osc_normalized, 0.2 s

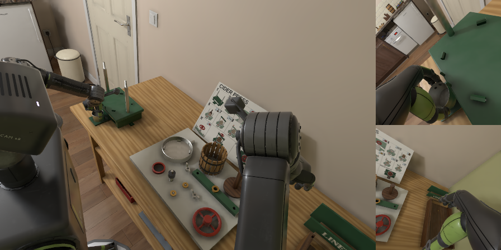R 487 -219 463, 0 0 -100, 100 0 0, 96, tips 15 -12 123, 21 106 124, 4 106 125, -13 107 122, -28 104 102. L 216 633 42, 0 -1 -100, 20 -98 1, 48, tips 15 -14 125, 24 -77 125, 6 -78 125, -10 -43 56, -22 -41 51. Base. Camera 172 -366 856, 39 63 -67, 90 -42 12

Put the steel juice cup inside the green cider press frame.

[0.000, 0.000, 0.000, 0.000, 0.000, 0.000, -1.00, 0.000, 0.000, 0.000, 0.000, 0.000, 0.000, 0.000, 0.000, 0.000, 0.000, 0.000, 0.000, 0.000, 0.000, 0.000, -0.003, 0.005, -0.004, 0.000, 0.000, 0.000, 0.13, -0.011, 0.139, 0.026, 0.010, -0.073, 0.012, 0.002, -0.070, 0.018, 0.000, 0.000, 0.000, 0.000, 0.000, 0.000, 0.000, 0.000, 0.000]
